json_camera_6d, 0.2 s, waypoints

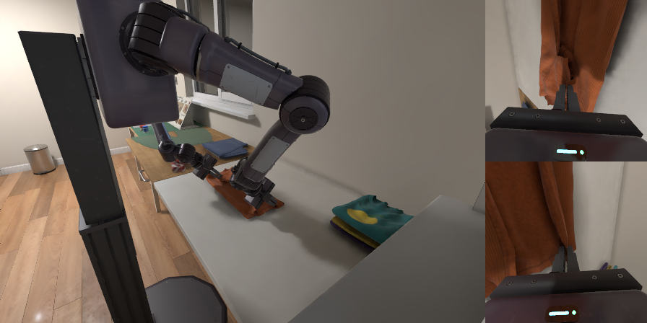R 119 159 856, 59 50 63, 59 -81 8, 4. L -113 70 1046, 59 50 63, -58 81 -9, 3. Base. Camera 1305, -1 -92 -39
{"right": {"position": [0.119, 0.159, 0.856], "rotation": [-0.552, -0.320, 0.770, 0.586, -0.806, 0.085], "gripper": 0.004}, "left": {"position": [-0.113, 0.070, 1.046], "rotation": [0.558, 0.316, -0.768, -0.585, 0.806, -0.094], "gripper": 0.003}, "base": [0.000, 0.000, 0.000]}

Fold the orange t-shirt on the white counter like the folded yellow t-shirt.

{"right": {"position": [0.119, 0.159, 0.856], "rotation": [-0.552, -0.320, 0.770, 0.586, -0.806, 0.084], "gripper": 0.006}, "left": {"position": [-0.111, 0.071, 1.048], "rotation": [0.558, 0.316, -0.767, -0.585, 0.806, -0.094], "gripper": 0.006}, "base": [0.000, 0.000, 0.000]}
